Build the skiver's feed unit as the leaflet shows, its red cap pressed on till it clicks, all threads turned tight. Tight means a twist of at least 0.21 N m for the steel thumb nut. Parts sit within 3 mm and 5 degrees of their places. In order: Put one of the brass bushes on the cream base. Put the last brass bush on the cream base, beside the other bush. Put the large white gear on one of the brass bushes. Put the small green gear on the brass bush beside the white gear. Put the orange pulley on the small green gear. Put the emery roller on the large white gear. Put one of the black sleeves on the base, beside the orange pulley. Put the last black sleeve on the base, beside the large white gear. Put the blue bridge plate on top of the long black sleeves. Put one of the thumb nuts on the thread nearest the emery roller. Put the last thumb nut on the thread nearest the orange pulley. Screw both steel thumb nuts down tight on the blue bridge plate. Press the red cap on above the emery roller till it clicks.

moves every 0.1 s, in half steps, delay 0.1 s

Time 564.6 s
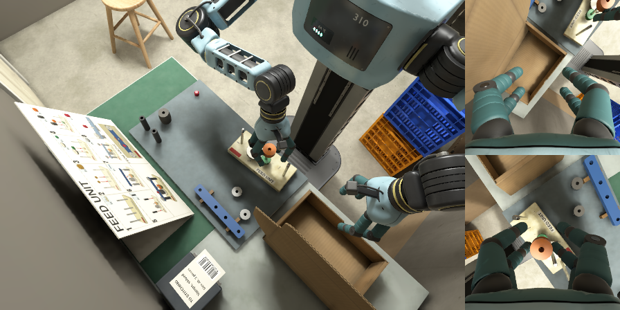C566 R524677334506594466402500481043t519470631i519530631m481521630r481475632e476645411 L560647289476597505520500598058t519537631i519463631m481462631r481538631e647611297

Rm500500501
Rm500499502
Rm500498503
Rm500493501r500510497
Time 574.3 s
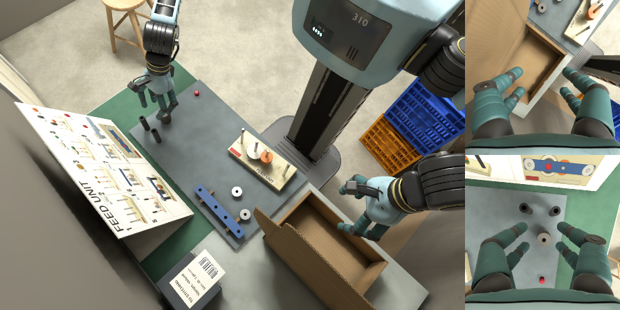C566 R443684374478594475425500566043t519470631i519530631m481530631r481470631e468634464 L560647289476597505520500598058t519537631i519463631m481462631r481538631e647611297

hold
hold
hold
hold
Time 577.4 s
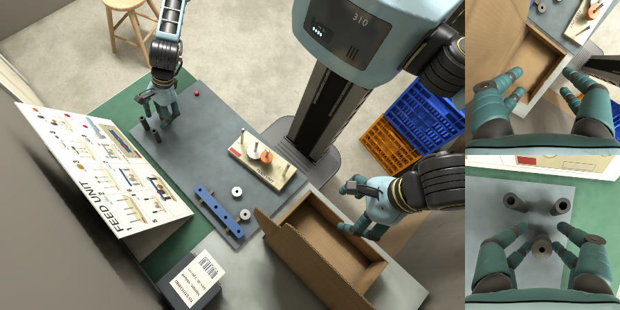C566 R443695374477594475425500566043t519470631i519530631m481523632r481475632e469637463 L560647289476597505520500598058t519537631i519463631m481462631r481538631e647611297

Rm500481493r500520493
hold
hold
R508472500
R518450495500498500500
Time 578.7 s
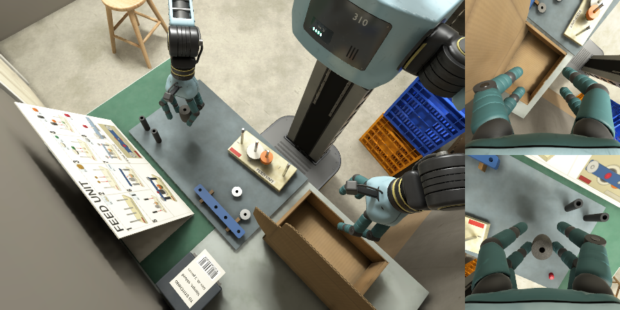C566 R468677364490594467404499526043t519470631i519530631m481522632r481476632e466635457 L560647289476597505520500598058t519537631i519463631m481462631r481538631e647611297

R625440453500432500500
R625440453499432499500
R625440453499432499500
R624442454501432499500
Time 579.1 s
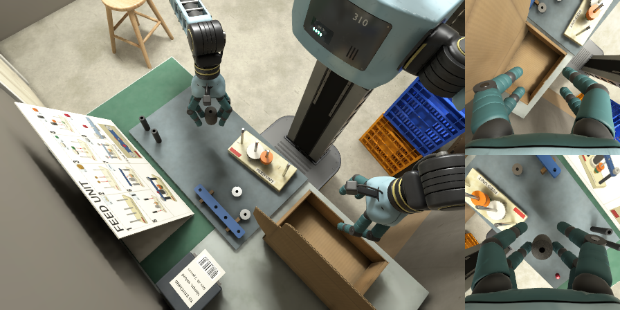C566 R487669357502594466400499493043t519470631i519530631m481522632r481476632e465636447 L560647289476597505520500598058t519537631i519463631m481462631r481538631e647611296

R613450457501430499500
R599462463500432500500
R581486471499450499500
R564512478499470499500
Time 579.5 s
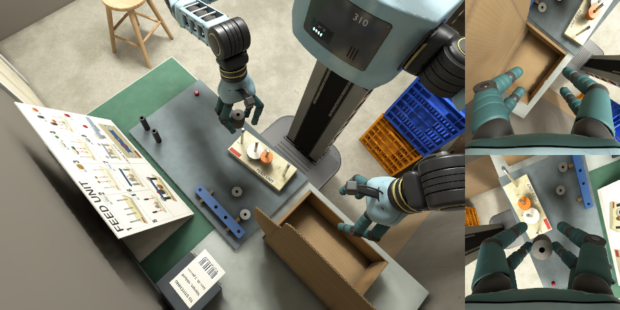C566 R506661350514594470410499456043t519470631i519530631m481522632r481476632e465636431 L560647289476597505520500598058t519537631i519463631m481462631r481538631e647611297

R543540486
R525554493
R511544500
R503524503
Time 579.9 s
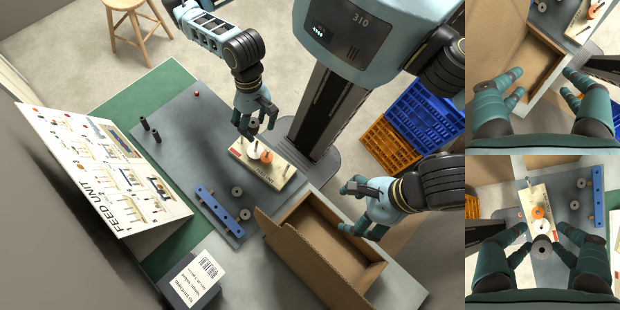C566 R515665347519594472417500444043t519470631i519530631m481522632r481476632e467638425 L560647289476597505520500598058t519537631i519463631m481462631r481538631e647611297

hold
hold
hold
hold
hold
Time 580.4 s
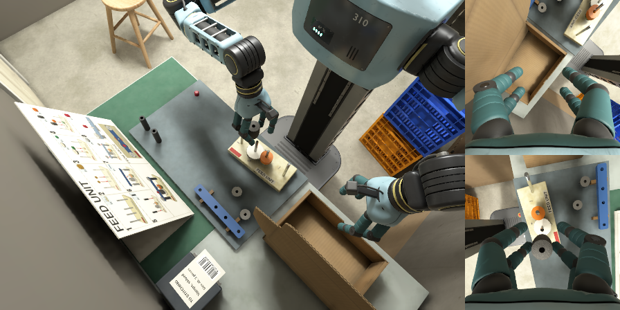C566 R515668347519594471417500444043t519470631i519530631m481522632r481476632e468639425 L560647289476597505520500598058t519537631i519463631m481462631r481538631e647611297

R509498490
R518500478
R522500474
R518500478
R511502485
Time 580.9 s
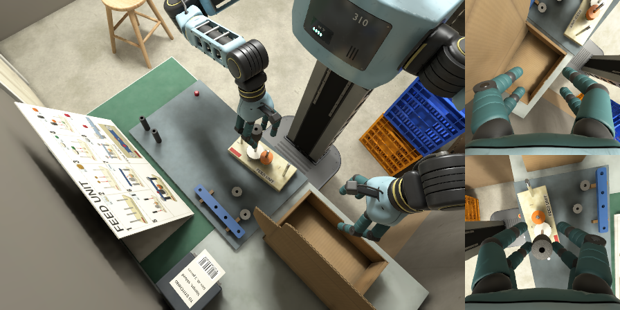C566 R517668344519594472417500444043t519470631i519530631m481522632r481476632e469639422 L560647289476597505520500598058t519537631i519463631m481462631r481538631e647611297

R505504494
R503508500
R500508503
R500512503
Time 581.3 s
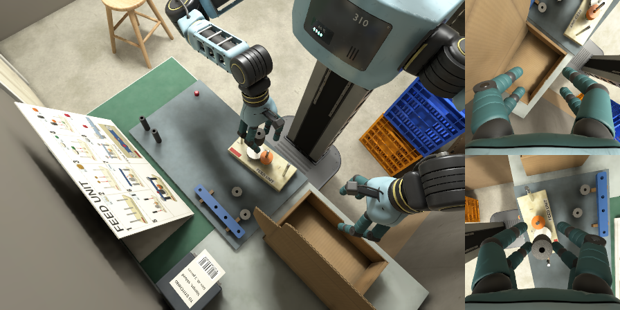C566 R519669342519594472417500444043t519470631i519530631m481522632r481476632e470640420 L560647289476597505520500598058t519537631i519463631m481462631r481538631e647611297

R500512503
R500510503
hold
hold
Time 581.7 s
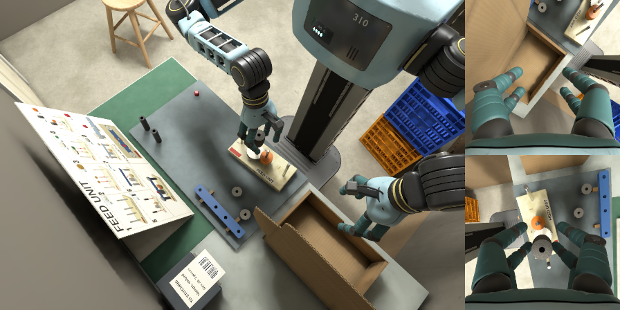C566 R519671342519594471417500444043t519470631i519530631m481522632r481476632e470641420 L560647289476597505520500598058t519537631i519463631m481462631r481538631e647611297

hold
hold
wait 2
R500498506
hold
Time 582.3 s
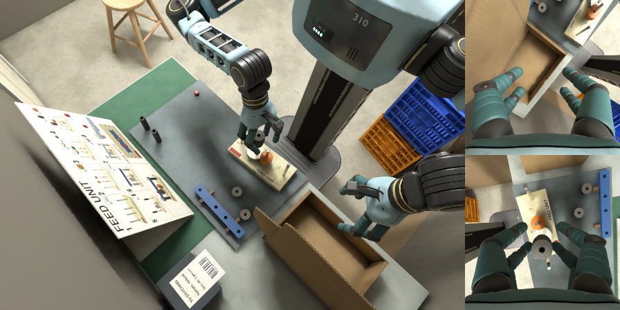C566 R518672342519594471417500444043t519470631i519530631m481522632r481476632e470641420 L560647289476597505520500598058t519537631i519463631m481462631r481538631e647611297

hold
hold
R500510503
R500522503
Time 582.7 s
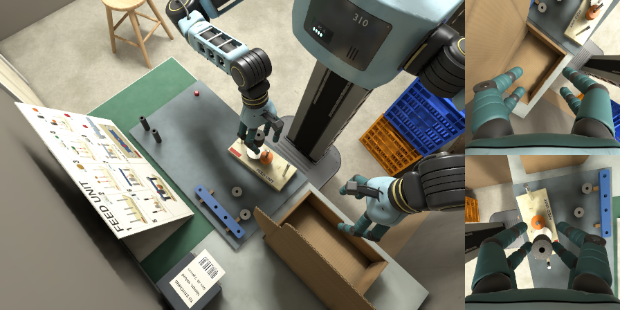C566 R518672342519594471417500444043t519470631i519530631m481522632r481476632e470641421 L560647289476597505520500598058t519537631i519463631m481462631r481538631e647611297

R500536503
R500542503
R500546503
R500548503
